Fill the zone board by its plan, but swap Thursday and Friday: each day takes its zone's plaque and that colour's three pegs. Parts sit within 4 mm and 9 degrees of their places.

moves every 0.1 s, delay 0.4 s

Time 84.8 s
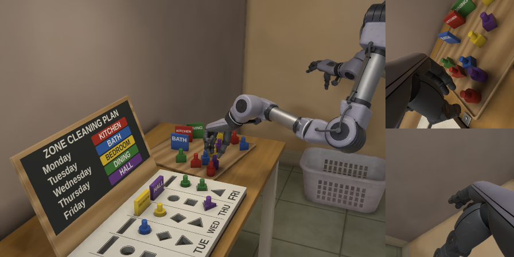C523 R647635729492573567439443555096t515488623i526605624m505606625r484606622l460602603e742627651 L521663585477596481564500423025t515473624i522433625m505433626r489460566l473462560e610620525

L522500540503504495500
L524500544504505494500
L525500547505506493500
L525500545505506493500
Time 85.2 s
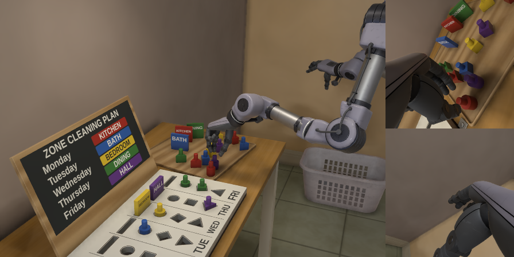C523 R647635729492573567439443555096t515488623i526605624m505606625r484606622l460602603e742627651 L524663590478596483562500422025t515473624i522433625m505433626r489460566l473462560e612623530

L525500545505506493500
L524501544504506493500
L524502544504505493500
L523502543503504494500
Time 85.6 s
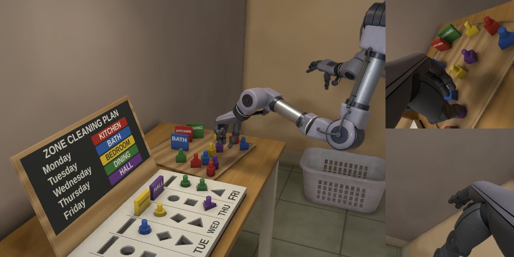C523 R647635729492573568439443555096t515488623i526605624m505606625r484606622l460602603e742627651 L533663608485598489557500418025t515473624i522433625m505433626r489460566l473462560e618628546

L521503540503504495500
L517504532502503496500
L512505521501502498500
L507505512501501499500
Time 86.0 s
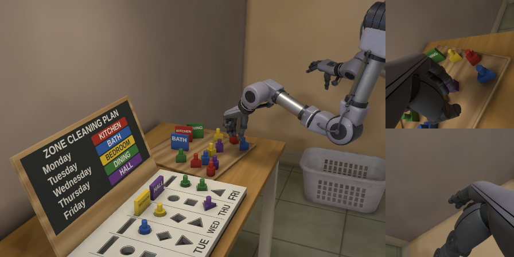C523 R647635729492573568439443555096t515488623i526605624m505606625r484606622l460602603e742627651 L544663627494600496550500413025t515473624i522433625m505433626r489460566l473462560e623630563

L503504506
hold
L500500500
hold
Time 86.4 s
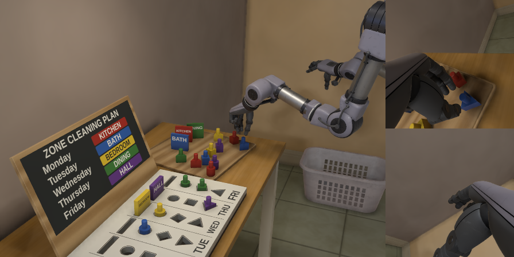C523 R647635729492573568439443555096t515488623i526605624m505606625r484606622l460602603e742627651 L552665641499600499546500411025t515473624i522433625m505433626r489460566l473462560e627629575

hold
hold
L500505500
L500511500
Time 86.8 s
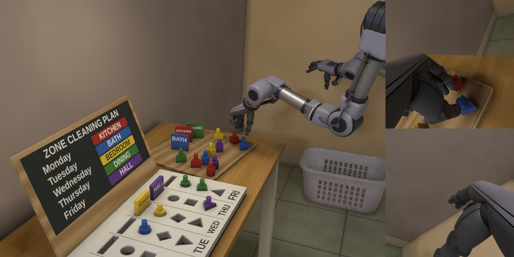C523 R647635729492573567439443555096t515488623i526605624m505606625r484606622l460602603e742627651 L553666643500600500546500411025t515473624i522433625m505433626r489460566l473462560e628629577

L500515500
L500515500t500498500i500502500m500503500
L500513500t500495500i499505500m500506500
L500510500t500495500i499505500
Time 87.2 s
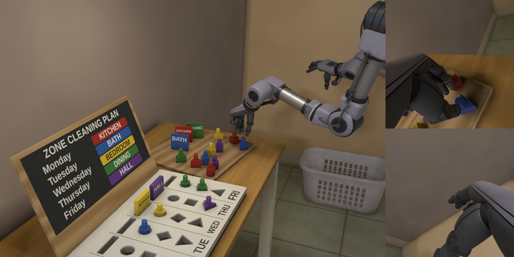C523 R647635729492573567439443555096t515488623i526605624m505606625r484606622l460602603e742627651 L553667643500600500546500411025t515473624i522433625m505433626r489460566l473462560e628629576

L500506500t500495500i499506500m500506500
L500503500t500495500i499506500m500506500
Lt500496500i499506500m500506500
Lt500501500i500502500m500506500
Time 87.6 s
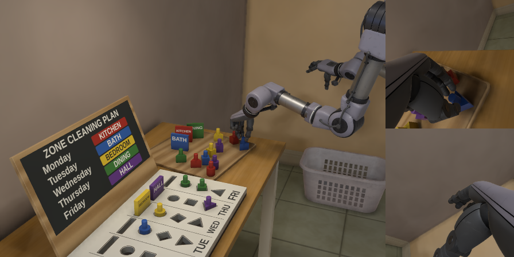C523 R647635729492573567439443555096t515488623i526605624m505606625r484606622l460602603e742627651 L553673643500600500546500411019t515471624i522436626m505437626r489460566l473462560e628629576

Lt501493498i500504499m500504498r500500499l500500499
Lt502484495i499507497m500506496r500500497l500500497
Lt502480493i499508497m500506496
Lm500507496r500500497
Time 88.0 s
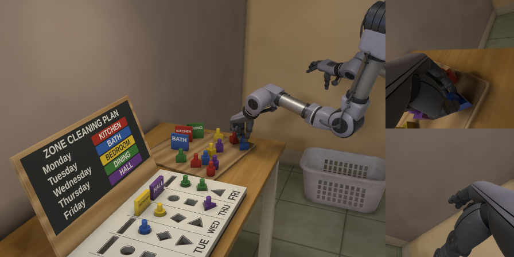C523 R647635729492573567439443555096t515488623i526605624m505606625r484606622l460602603e742627651 L553674643500600500546500411010t515467625i521441626m505443626r489460566l473462560e628629575

L500499500t502481494i499510497m500509496r500500497l500500498
L500492500i499511496r500500497l500500498
L499483498t502481494r500500497l500500498
L494471492501498500500t502481493r500500497l500500498
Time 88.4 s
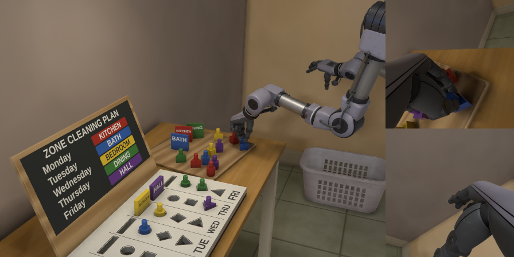C523 R647635729492573567439443555096t515488623i526605624m505606625r484606622l460602603e742627651 L553674642500600500546500411008t515466624i521442626m505443625r489460564l473462557e629629575

L488463483500495500500m500510495l500499498
L480464471500492500500t502480493r500499498l500499498
L475472462500490500500r500499498l500499498
L472480455500488500500
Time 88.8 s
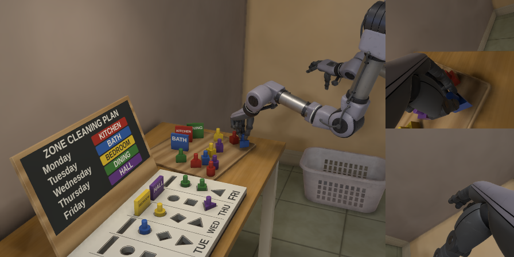C523 R647635729492573567439443555096t515488623i526605624m505606625r484606622l460602603e742627651 L553670642500600500546500411008t515465624i521442626m505443626r489460560l473462555e628629576

L471487452500486499500
L471494450500485499500r500499499l500499499
L471497449500484500500
L473499449500482501500
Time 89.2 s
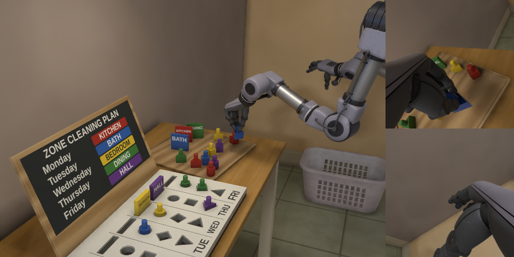C523 R647635729492573567439443555096t515488623i526605624m505606625r484606622l460602603e742627651 L544656629499600501557501418007t515465624i521442626m505443626r488459557l473461552e622630567

L474500449500481501500
L476500450501481501500
L476500449500480500500
L478500451500480500500
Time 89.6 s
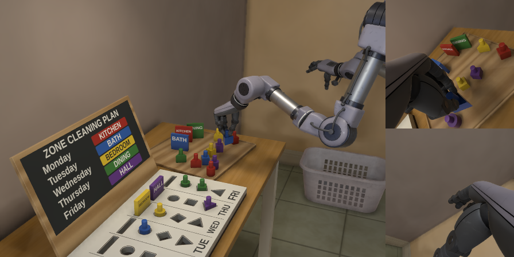C523 R647635729492573567439443555096t515488623i526605624m505606625r484606622l460602603e742627651 L532653608500600501574500432007t515465624i521442626m505443626r488458556l472460551e611626545

L479500453500480501500
L482500454500480501500
L482500453500480501500
L483500453500480501500
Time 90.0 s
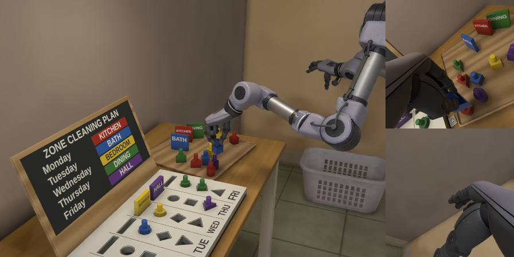C523 R647635729492574567439443555096t515488623i526605624m505606625r484606622l460602603e742627651 L521653586500600501590501456007t515465624i521442626m505443626r488458556l472460551e605618524

L484500454500480500500
L484500454500480500500
L484500453500480501500
L485499450500479501500
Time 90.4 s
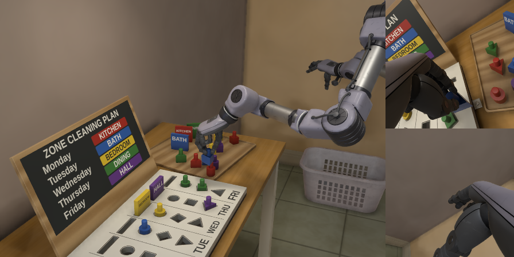C523 R647635729492573567439443555096t515488623i526605624m505606625r484606622l460602603e742627651 L514653567498600501598502483007t515465624i521442626m505443626r488458556l472460551e601606509

L487499449500480500500
L487499447499481500500
L487500445499481501500
L488500444500481501500
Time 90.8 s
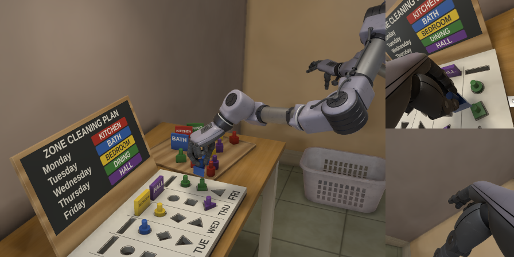C523 R647635729492573567439443555096t515488623i526605624m505606625r484606622l460602603e742627651 L507654547497600501599502512007t515465624i521442626m505443626r488458556l472460551e597593499

L488501443500482500500
L489502444500484500500
L491504445500485500500
L492508444499486501500
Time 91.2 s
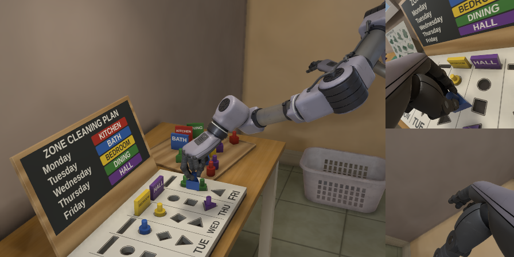C523 R647635729492573567439443555096t515488623i526605624m505606625r484606622l460602603e742627651 L502654524497600500592503539007t515465624i521442626m505443626r488458556l472460551e591577492

L493513446499487501500
L496521456499490500500
L498526469499493500500
L500526484
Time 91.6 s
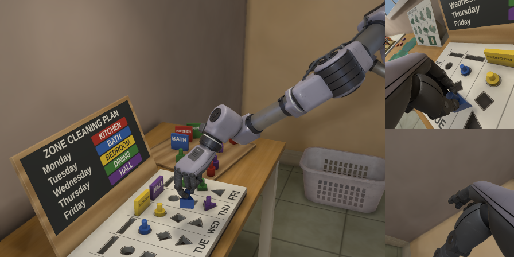C523 R647635729492573567439443555096t515488623i526605624m505606625r484606622l460602603e742627651 L497655501497600500580503560007t515465624i521442626m505443626r488458556l472460551e587567491

L501520495
L500510500
L499503501500500500500
hold
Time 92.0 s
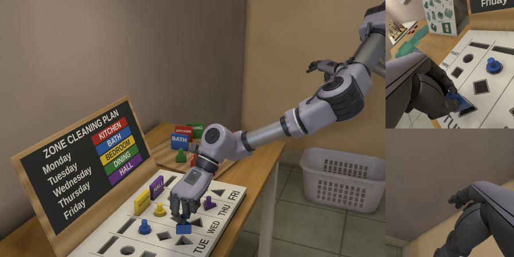C523 R647635729492573567439443555096t515488623i526605624m505606625r484606622l460602603e742627651 L495663483497600499571503570007t515465624i521442626m505443626r488458556l472460551e592583496

hold
L501501501500499500500
L500502500500498500500
L499504500500497499500
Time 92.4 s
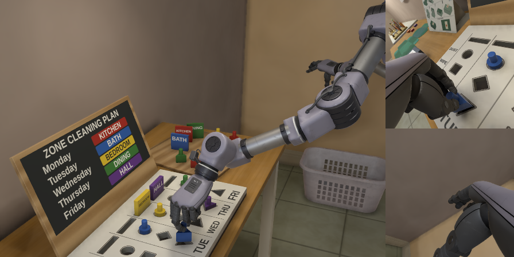C523 R647635729492573567439443555096t515488623i526605624m505606625r484606622l460602603e742627651 L495667483497600499571503570007t515465624i521442626m505443626r488458556l472460551e592590500

L499505500
L500505500
L501506500
L500506500
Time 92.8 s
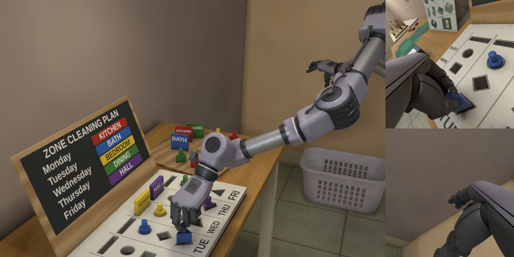C523 R647635729492573567439443555096t515488623i526605624m505606625r484606622l460602603e742627651 L495668483497600499570503571007t515465624i521442626m505443626r488458556l472460551e592591500

L499505500
L500505500
L500505500
L500505500t502485495i499509497m500507497r500499500
